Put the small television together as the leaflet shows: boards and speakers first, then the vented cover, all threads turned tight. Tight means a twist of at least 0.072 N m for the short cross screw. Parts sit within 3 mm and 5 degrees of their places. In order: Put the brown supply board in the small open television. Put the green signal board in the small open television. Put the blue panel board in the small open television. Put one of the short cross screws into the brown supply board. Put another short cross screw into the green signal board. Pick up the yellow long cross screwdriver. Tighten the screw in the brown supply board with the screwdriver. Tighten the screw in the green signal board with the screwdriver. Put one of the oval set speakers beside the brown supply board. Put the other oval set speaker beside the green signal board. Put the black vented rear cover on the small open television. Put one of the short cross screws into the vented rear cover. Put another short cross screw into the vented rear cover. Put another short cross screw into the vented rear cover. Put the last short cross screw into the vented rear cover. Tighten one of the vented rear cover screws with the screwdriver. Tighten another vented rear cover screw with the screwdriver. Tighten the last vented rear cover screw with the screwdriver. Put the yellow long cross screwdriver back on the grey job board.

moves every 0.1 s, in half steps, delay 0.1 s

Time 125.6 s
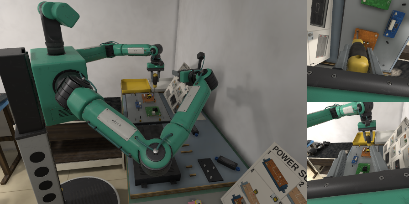C526 R529577491459514590591500542049e501610375 L502626581500600500401500490033e419581621

L493504504501626501500
L493504504501624501500
L495504506501626501500
L496500504503598500500
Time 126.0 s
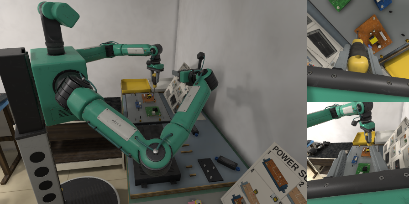C526 R530578491459514590591500542049e501610375 L502626581500600500430500571033e419581621

L496492504503552500500
L497488503501498501500
L496490502500452500500
L497496497501418499500
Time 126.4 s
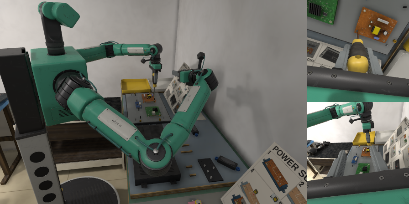C526 R530578491459515590591500542049e501610375 L502625582499600501464499593033e419581621

L499498499501394499500e503494497
L499498499500382500500
L500496500499376499500
L500496500499376499500
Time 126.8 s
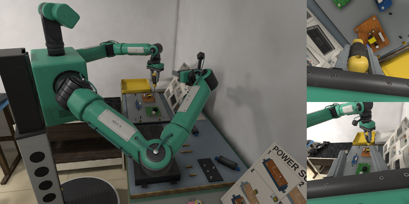C526 R530578491459515590591500542049e502611375 L502625581499600501412499547033e419580621

L499498501499376499500
L499498501500376500500
L499498501500376500500
L499498501500376500500
